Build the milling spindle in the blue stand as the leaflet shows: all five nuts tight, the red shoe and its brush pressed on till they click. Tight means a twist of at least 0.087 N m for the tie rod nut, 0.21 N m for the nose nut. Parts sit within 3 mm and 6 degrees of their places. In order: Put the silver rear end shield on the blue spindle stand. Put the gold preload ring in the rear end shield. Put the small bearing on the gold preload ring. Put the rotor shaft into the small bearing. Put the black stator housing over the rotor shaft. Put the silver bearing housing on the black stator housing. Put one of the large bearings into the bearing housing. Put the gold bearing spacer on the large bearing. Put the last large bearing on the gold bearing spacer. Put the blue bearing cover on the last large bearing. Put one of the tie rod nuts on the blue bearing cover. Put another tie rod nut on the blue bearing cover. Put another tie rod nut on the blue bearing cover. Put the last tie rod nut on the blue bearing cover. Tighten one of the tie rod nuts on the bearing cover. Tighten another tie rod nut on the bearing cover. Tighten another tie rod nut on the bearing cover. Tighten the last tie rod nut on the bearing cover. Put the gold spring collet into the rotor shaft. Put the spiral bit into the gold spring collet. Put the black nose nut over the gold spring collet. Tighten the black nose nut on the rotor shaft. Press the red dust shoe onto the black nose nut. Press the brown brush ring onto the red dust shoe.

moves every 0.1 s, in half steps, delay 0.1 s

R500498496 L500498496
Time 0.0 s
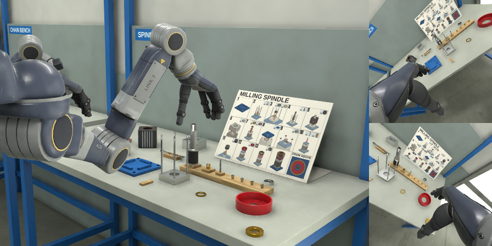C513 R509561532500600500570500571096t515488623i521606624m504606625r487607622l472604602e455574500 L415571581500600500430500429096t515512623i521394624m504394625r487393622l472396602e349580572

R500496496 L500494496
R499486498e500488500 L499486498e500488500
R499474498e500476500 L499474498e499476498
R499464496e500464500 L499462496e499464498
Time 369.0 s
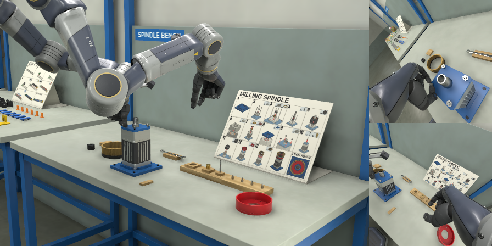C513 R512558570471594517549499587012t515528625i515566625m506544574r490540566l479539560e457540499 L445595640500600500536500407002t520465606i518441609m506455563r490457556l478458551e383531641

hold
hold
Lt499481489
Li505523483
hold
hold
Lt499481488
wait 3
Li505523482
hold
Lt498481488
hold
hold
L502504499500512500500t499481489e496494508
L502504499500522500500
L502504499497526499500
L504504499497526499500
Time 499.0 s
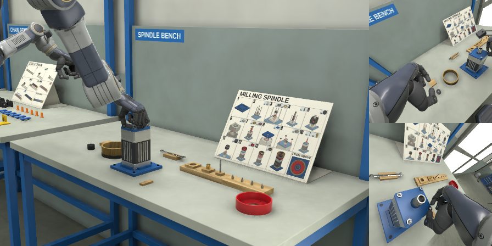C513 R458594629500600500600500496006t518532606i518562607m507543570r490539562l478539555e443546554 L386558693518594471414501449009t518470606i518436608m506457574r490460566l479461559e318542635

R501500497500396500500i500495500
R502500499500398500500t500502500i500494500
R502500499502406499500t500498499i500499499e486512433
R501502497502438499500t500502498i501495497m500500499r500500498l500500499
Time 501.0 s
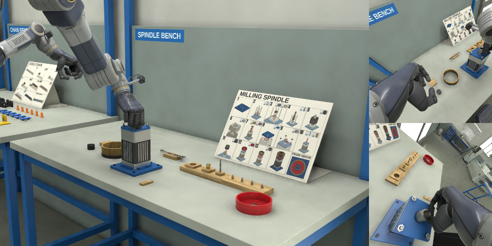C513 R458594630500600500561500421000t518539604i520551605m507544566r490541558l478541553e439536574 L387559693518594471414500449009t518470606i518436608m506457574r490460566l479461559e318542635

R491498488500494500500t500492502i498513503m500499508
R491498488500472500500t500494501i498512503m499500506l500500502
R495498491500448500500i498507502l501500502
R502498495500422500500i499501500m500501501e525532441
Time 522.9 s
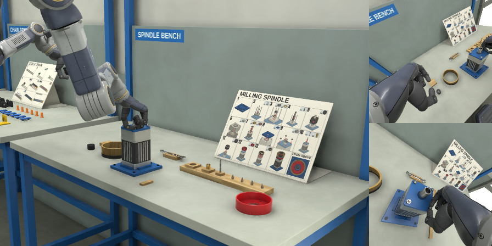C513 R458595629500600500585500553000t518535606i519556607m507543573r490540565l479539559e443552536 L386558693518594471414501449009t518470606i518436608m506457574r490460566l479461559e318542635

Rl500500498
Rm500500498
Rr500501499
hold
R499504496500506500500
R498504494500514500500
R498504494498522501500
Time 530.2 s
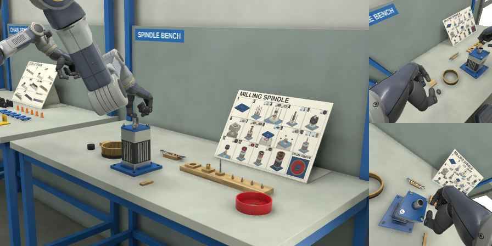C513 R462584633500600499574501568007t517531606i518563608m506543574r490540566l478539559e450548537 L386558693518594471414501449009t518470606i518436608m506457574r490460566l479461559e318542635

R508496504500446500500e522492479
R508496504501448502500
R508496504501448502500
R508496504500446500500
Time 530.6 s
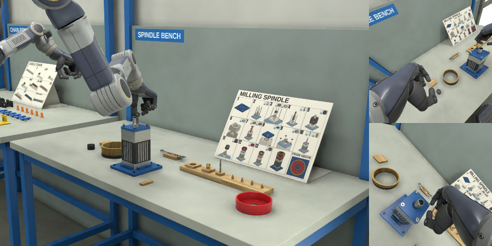C513 R463583635499600499541501591007t517531606i518563608m506543574r490540566l478539559e455546534 L386558693518594471414501449009t518470606i518436608m506457574r490460566l479461559e318541635

R508496505502446499500
R506496504500446500500e546470504
R506496504500446500500
R506496504501446502500
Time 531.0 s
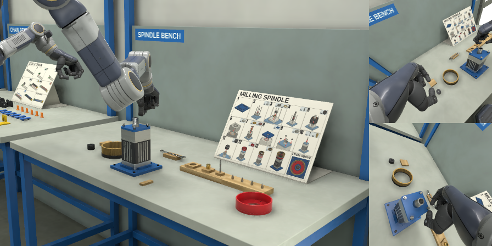C513 R465583637500600499501501600007t517531606i518563608m506543574r490540566l478539559e464540534 L386558693518594471414501449009t518470606i518436608m506457574r490460566l479461559e318542635

R506496504501448502500
R506496504501448502500
R506496504501446502500
R506494504500446500500
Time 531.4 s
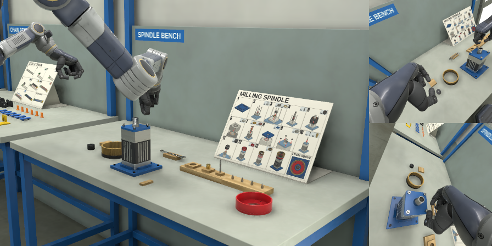C513 R466582638500600499467501594007t517531606i518563608m506543574r490540566l478539559e470535538 L386558693518594471414501449009t518470606i518436608m506457574r490460566l479461559e318542635

R507494506502446499500
R507496506503446501500
R506500504501452502500
R503508503500460500500
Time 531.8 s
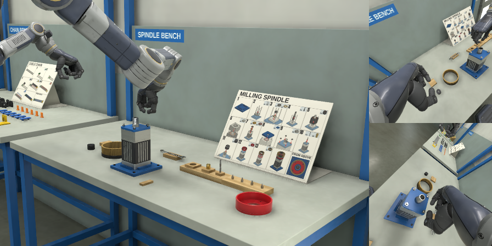C513 R468582640499600500429500570007t517531606i518563608m506543574r490540566l478539559e474527550 L386558693518594471414501449009t518470606i518436608m506457574r490460566l479461559e318542635

R502524499500476500500
R500534496500490500500
R500524494
hold
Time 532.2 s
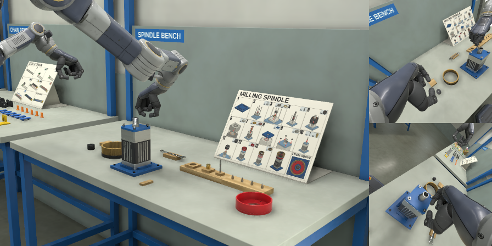C513 R469586641499600499419500559007t517531606i518563608m506543574r490540566l478539559e472526555 L386558693518594471414501449009t518470606i518436608m506457574r490460566l479461559e318542635

hold
hold
R499500498
R499502498
R499512498e500496506
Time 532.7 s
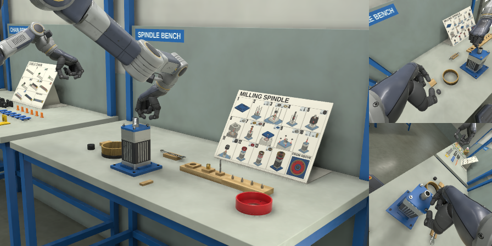C513 R468588641499600499419500559007t517531606i518563608m506543574r490540566l478539559e472526555 L386558693518594471414501449009t518470606i518436608m506457574r490460566l479461559e318542635

R499524498e497498510
R499528498
R500526496
R499514496
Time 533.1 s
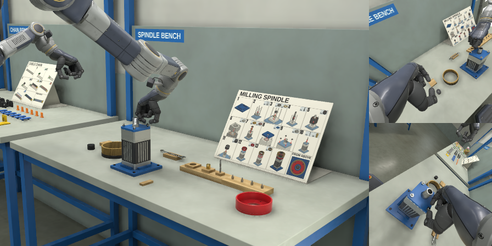C513 R469593641499600499419500559007t517531606i518563608m506543574r490540566l478539559e471527557 L386558693518594471414501449009t518470606i518436608m506457574r490460566l479461559e318542635

hold
hold
R500498496t500504500i500495500
Rt500505500
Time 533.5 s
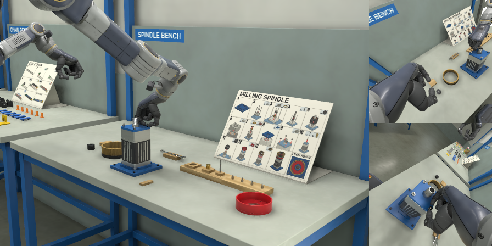C513 R468594641500600499419500559007t517531607i518563608m506543574r490540566l478539559e470527557 L386558693518594471414501449009t518470606i518436608m506457574r490460566l479461559e318542635

Ri501494500
Ri501494499
Rt500499499i500497498
Rt501503497i501495496m500500498r500500498l501500499
Rt501507495i501492494m501500497r500500497l501500497
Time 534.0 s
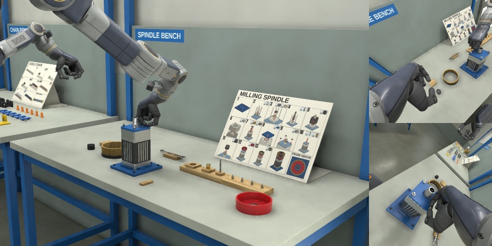C513 R468594641500600499419500559001t517534606i518557608m506543574r490540566l478539559e471527557 L386558693518594471414501449009t518470606i518436608m506457574r490460566l479461559e318542635

Rt501505497i501494497
Rt501503499i501496499m500500497r500500497
Rm500500497r500500497l500500498
Rm500500497l500500498
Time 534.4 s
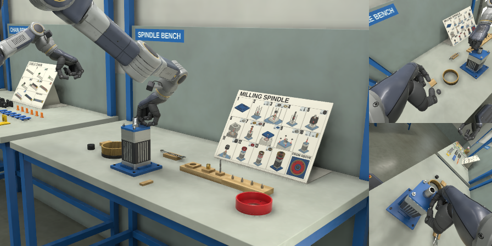C513 R468594641500600499419500559000t518536605i519557608m506544569r490540562l479539556e471527557 L386558693518594471414501449009t518470606i518436608m506457574r490460566l479461559e318542635

Rt500503499m500500497r500500497l501501498
Rm500500497r500500497l501501498
R501498497
Rm500500497r500501497l500500498
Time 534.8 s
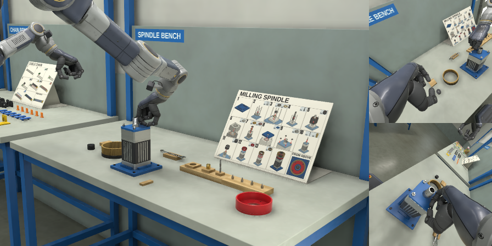C513 R468594641500600499419500559000t518536605i519557608m507544566r490540559l479540554e471527557 L386558693518594471414501449009t518470606i518436608m506457574r490460566l479461559e318542635

hold
hold
R501500497500538500500m500501499r499501499l500501499
R502500495499576498500
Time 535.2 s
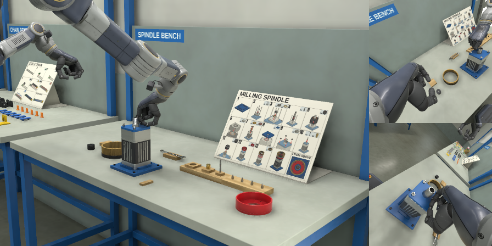C513 R469594641500600499426501567000t518535606i519557608m507544563r490541557l479540552e471529553 L386558693518594471414501449009t518470606i518436608m506457574r490460566l479461559e318542635

R502500493499590498500t500504498i500494497r499501499
R502498493502590499500t501505498r500502499l500501499e484536435
R500498496502588499500t501506498i502492496
R500500496500586500500t501507497i502491495
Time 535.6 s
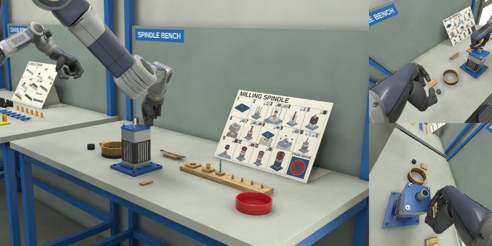C513 R469594640500600499484501599000t518536605i519556608m507544563r490543556l478542551e467538538 L386558693518594471414501449009t518470606i518436608m506457574r490460566l479461559e318541635

R499500496500588500500t501508496i502490494
R499500496502590499500t501509496i501490494
R499500496502592499500
R498498494499588498500t501507497i502492496
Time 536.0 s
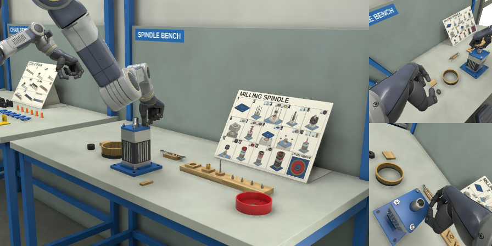C513 R469594640499600500549500587000t518536605i519556608m507544563r490543556l478542551e456546538 L386558693518594471414501449009t518470606i518436608m506457574r490460566l479461559e318541635

R499498496499560498500t500503499i501497498
R499500496499528498500t500499500i500500499
R500500496500506500500t501498500i499502499
R500500496498494501500t501496501i499503500
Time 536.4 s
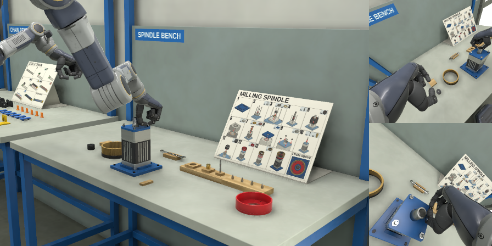C513 R469594640500600500571500571001t518535606i519557608m507544563r490543556l478542551e452547541 L386558693518594471414501449009t518470606i518436608m506457574r490460566l479461559e318541635

R500500496498472501500t500496500i499504500e517496489
R501500497500450500500
R501500497500430500500t500500499i500503500m500500502r500499501l500499501
R500498500500416500500m500499506r500499502
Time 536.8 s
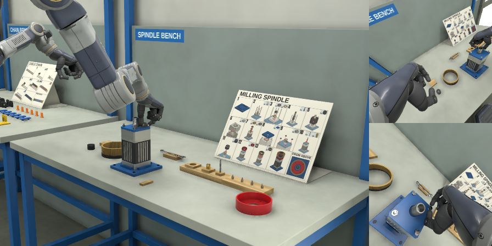C513 R469594640500600499550501587007t518531606i518561608m507545563r490543556l478542551e455546539 L386558693518594471414501449009t518470606i518436608m506457574r490460566l479461559e318542635

R502498499501410502500t500500501m500498507r500498506l501498505
R502498499501412502500t500500501i500499500m500499509r500498509l501498508
R501498497501412502500t499504501i500495500
R499498498501412502500
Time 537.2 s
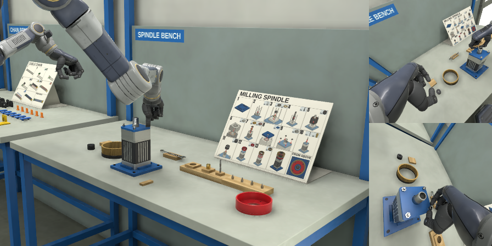C513 R469594640500600499486501599006t518532606i518562608m507543572r490540563l479539557e465539538 L386558693518594471414501449009t518470606i518436608m506457574r490460566l479461559e318542635

R498498501501410502500t500504500i501495500
R496498500501408502500t500502500i500500499
R496498500501422504500
R496496500501454504500t500499499i500497498
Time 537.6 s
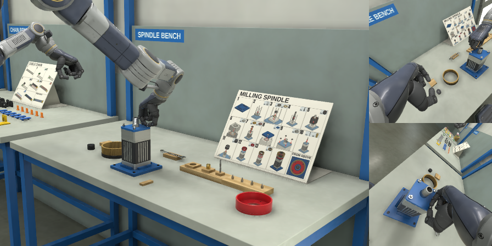C513 R469594641500600499424501565000t517536607i518559608m507543574r490540566l479539559e471528554 L386558693518594471414501449009t518470606i518436608m506457574r490460566l479461559e318542635

Rt500503497i501492497m500500498r500501498l500500498
R497498497500500500500t501507495i502489495m500500497r500500497
R500500494499516498500t501506497i501494497m500500497l501500497e504504483
R500500494499538498500t501503499i501497499m500500497r500500497
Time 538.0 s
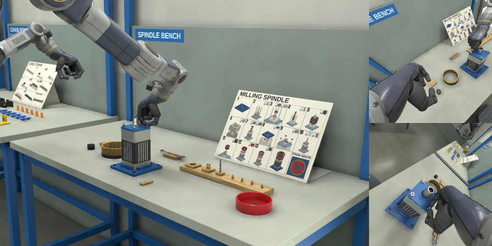C513 R469594641500600499423500563000t517535606i519556607m507543571r490540563l479539557e471527555 L386558693518594471414501449009t518470606i518436608m506457574r490460566l479461559e318542635

R502500493500560500500i501497498m500500497r500500497l501501498
R501500491500576500500t502504498i501496498m500500497l500500498
R499500492500584500500t502505497i501494497m500500497r500500497l500500498e489534436
R500500494500586500500t501505497i501492496m500500497l500500498
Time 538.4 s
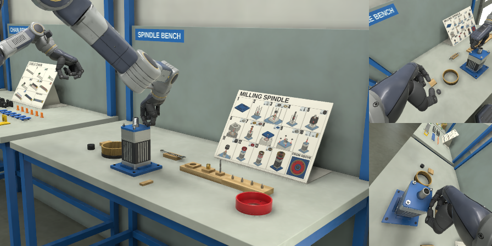C513 R469594641500600499465501594000t518536605i519557608m507543568r490540560l479540555e470534541 L386558693518594471414501449009t518470606i518436608m506457574r490460566l479461559e318542635

R498500494500586500500t501506497i501491495m500500497r500501497l500501498
R498500494502586499500t501507497m500500497l500501498
R498500494501588497500m500501498l500501498
R496500495499592498500m500501498r499501499
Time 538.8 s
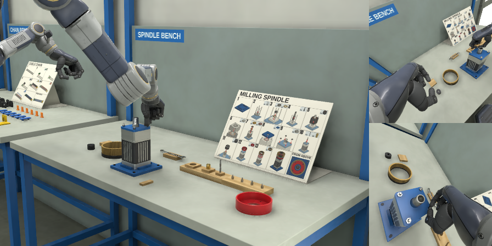C513 R469594640499600499528501596000t518536605i518557608m507543564r490541557l479541552e461542536 L386558693518594471414501449009t518470606i518436608m506457574r490460566l479461559e318542635

R496500495500594500500t501506497
R497500497502570499500t501503499i501496498r500501500
R497500497501536497500t500499500i500501500m500499501r501499500l500500501
Rt500498500i500502500
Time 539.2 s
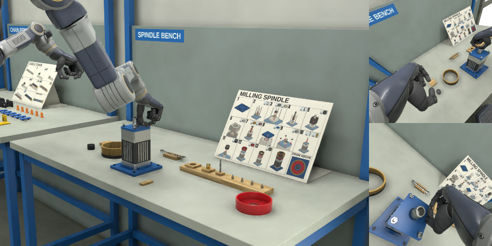C513 R469594640499600500570500571000t517536605i518557608m507544563r490542557l478541552e454546541 L386558693518594471414501449009t518470606i518436608m506457574r490460566l479461559e318542635

R499500498500496500500t500496500i499503500
R501498497500476500500t500496501i499503500e515494490
R501498497500454500500t500498500i499503500m500500501r500500501
R502498499500434500500t500499501m500500505r499500503l501498503
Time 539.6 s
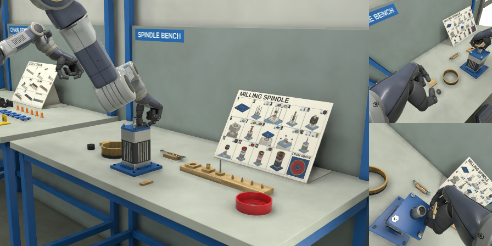C513 R469594640500600499557501582005t517532605i518561608m507543564r491541557l478541552e456545539 L386558693518594471414501449009t518470606i518436608m506457574r490460566l479461559e318542635

R502498499500418500500i500502500m500500506r499499504l500499503
R502498499501412502500m500500506r499500506
R501498497501414502500m500500505r500500505l500500502
R502498499503416501500
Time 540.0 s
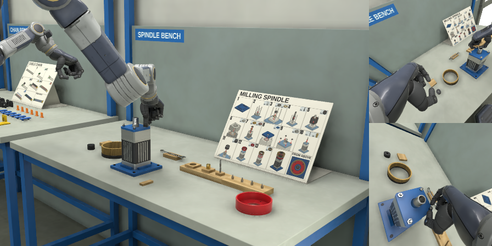C513 R469594640500600498506502600006t517532606i518563608m507543571r490540562l478540555e463541537 L386558693518594471414501449009t518470606i518436608m506457574r490460566l479461559e318542635

R502498499501416502500m499501503r500500502l500500502
R500498500501414502500r500500502l500500502
R498498501501410502500
R496496500501410502500
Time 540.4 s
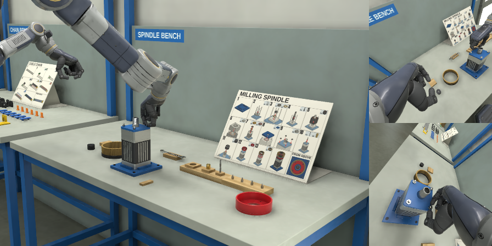C513 R469594640501600498438502578007t517532606i518563608m506544574r490540566l478540558e472530549 L386558693518594471414501449009t518470606i518436608m506457574r490460566l479461559e318542635

R494496500503438503500t500499500l501500501
R496496500503476501500
R500498496500496500500
Rl500499501
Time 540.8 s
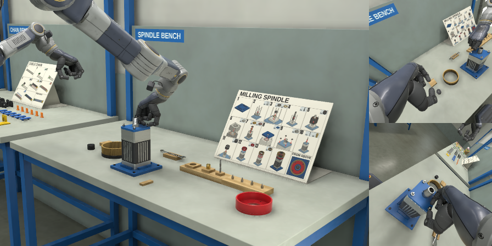C513 R468594641500600500419500558007t517531606i518563608m506544574r490540566l479540559e471526557 L386559693518594471414501449009t518470606i518436608m506457574r490460566l479461559e318542635

hold
Rt500503501i500496500
R499500496500508500500t500505501i500495500
R499500496500514500500t500504500i500495500e507504485
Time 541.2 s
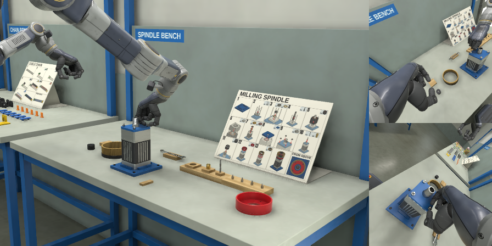C513 R469594641499600499420500560004t517533607i518561608m506544574r490540566l478539560e471526556 L386558693518594471414501449009t518470606i518436608m506457574r490460566l479461559e318542635

R499500496500510500500t500503500i500494500
Rt501497500i501494500
R499498496t501499499i501498498
Rt501503497i501495496m500500498r500500498l500501498
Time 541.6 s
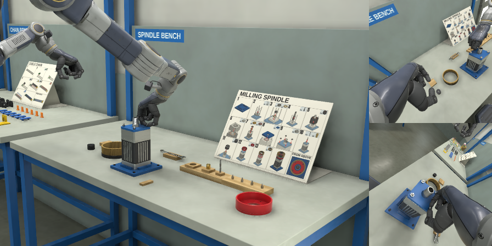C513 R468594641499600499423500564003t518533607i519557609m506544574r490540566l478539560e472526555 L386558693518594471414501449009t518470606i518436608m506457574r490460566l479461559e318542635

Rt501508495i502493494m500500497r500500497l501500497
Rt500504498i500496498l501501497
R500498496500504500500t500503499i500496498m500500497r500500497l501501497
R502498495499534498500m500500497r500500497
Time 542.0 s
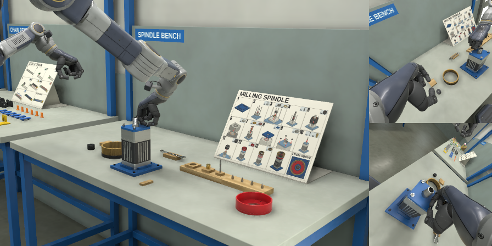C513 R468594641499600499423500564000t518535605i519557607m506544571r490540563l479540556e472527554 L386558693518594471414501449009t518470606i518436608m506457574r490460566l479461559e318542635

R502500493499568498500m500500497r500500497l500500498
R502500493502582499500t500503499i501495498m500500497r500500497l500500498
R502500493502584499500t501504498i501494497m500500497l500500498
R502500493500582500500t501505498i501493497m500500497r500501497l500501498
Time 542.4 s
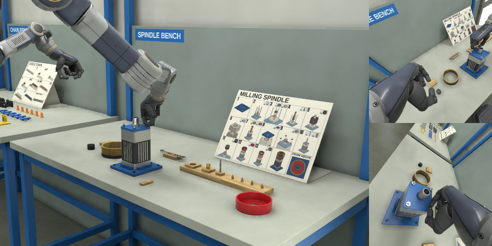C513 R469594640500600499469501595000t517535605i519557608m506544567r490540560l479540554e471534540 L386558693518594471414501449009t518470606i518436608m506457574r490460566l479461559e318542635

R500500494500580500500t501506498i502492496m500500497l500501498
R500500494500582500500t501507497i502490495m500500497r500501498
R500500494500586500500t501508496m500501498r500501498l500501499e451536499
R498500494499590498500i501490494l500501499
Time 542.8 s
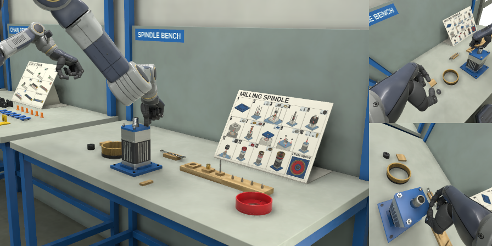C513 R469594640499600499522501597000t517536605i519556608m506544564r490541557l478541552e465540536 L386558693518594471414501449009t518470606i518436608m506457574r490460566l479461559e318542635

R497500493499590498500r499501499
R498500494499572498500t501504498i501495497e472510534
R498500494499540498500t500499500i501500500m500499500r500500501l500499501
Rt500498500i500501500
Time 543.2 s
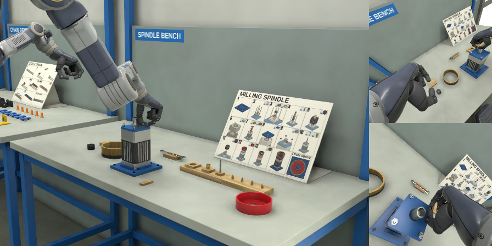C513 R469594640500600500573501569000t517536605i519557608m506545563r490542556l478542551e456545542 L386559693518594471414501449009t518470606i518436608m506457574r490460566l479461559e318542635

R499500496500498500500t500497501i500503500
R500500496500482500500t500495501i500504500
R500500496500460500500t500498500
R501498497500436500500i500503500m500500501r500499500e531486474
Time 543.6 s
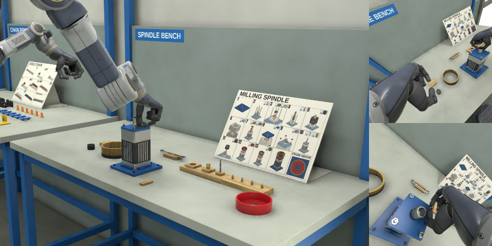C513 R469594640500600499562501578006t517531606i519561608m506544563r490542557l478541552e456545540 L386558693518594471414501449009t518470606i518436608m506457574r490460566l479461559e318542635

R502498499500418500500m500500505r500500503l500500502
R504498499501412502500i499501499m500500506r500499504l500500503
R502500499501414502500t500499501m500500506l501499503
R502498499501418502500t500504501i500495500m500500507r500499506l501498506
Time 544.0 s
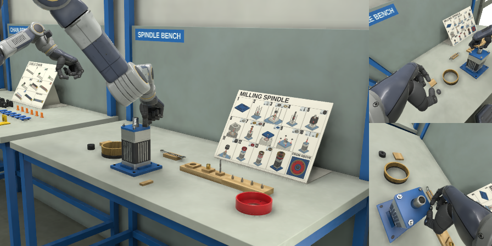C513 R469594640500600499504501600006t517532606i518562608m506544569r490541561l478541555e467538537 L386558693518594471414501449009t518470606i518436608m506457574r490460566l479461559e318542635

R500498500501420502500
R500496500503418501500
R497498499501412502500t500502500i500500499
R497498499501412502500t500497499i500499499
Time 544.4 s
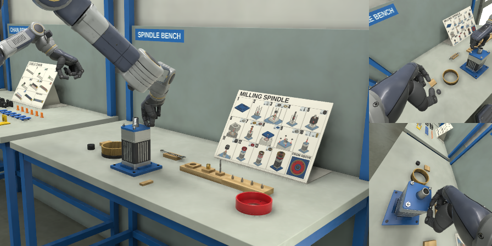C513 R469594640500600499445501584001t517536607i518559608m506544574r490540566l479539559e473530546 L386558693518594471414501449009t518470606i518436608m506457574r490460566l479461559e318542635

R496496500503438501500t501501498i501495498m500500499l500500499
R497496499503472501500t501505496i502491496m500500497r500500497l501500497
R499498496500494500500t501507497i502491496
R500498494500506500500t500503499i500496498m500500497r500500497
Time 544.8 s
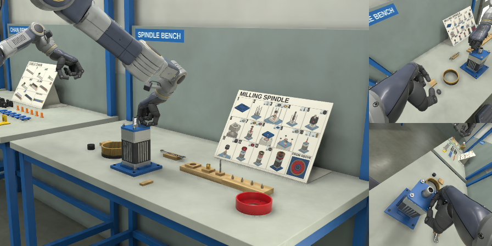C513 R469594641500600500424500565000t518535605i519557607m506544572r490540563l479539557e473526554 L386558693518594471414501449009t518470606i518436608m506457574r490460566l479461559e318542635

R500498494500528500500t500502499i500497498m500500497r500500497l501500497
R500500494500550500500t500503498i500496497m500500497e505518451
R502500493499566498500t501504498i501495497m500500497r500500497
R502500493499576498500t501505498i501494497m500500497r500500497l500500498
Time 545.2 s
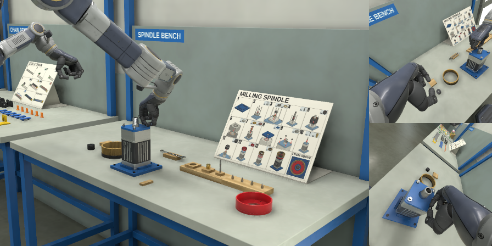C513 R469594641500600499449501586000t517535605i518557607m506544568r491540560l480539554e473530545 L386558693518594471414501449009t518470606i518436608m506457574r490460566l479461559e318541635

R502500493500580500500t501506497i501493496m500500497
R500500494500580500500t502507497i502492495m500500497r500501498l500501498
R498498494502580499500i502491495m500500497
R498498494502582499500t502508497i502490495m500501498r499501499l500501499
